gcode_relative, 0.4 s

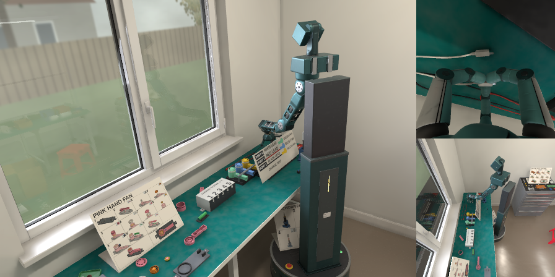R 544 34 802, -1 2 -100, -52 85 3, 7, tips 0 -9 133, 8 5 133, -14 8 136. Base. Camera -1453 923 1803, 91 -19 -37, -24 -97 -10

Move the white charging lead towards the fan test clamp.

G91 G1 X3.9 Y-0.1 Z25.0 A7.5 B5.8 C-21.7 S0.0
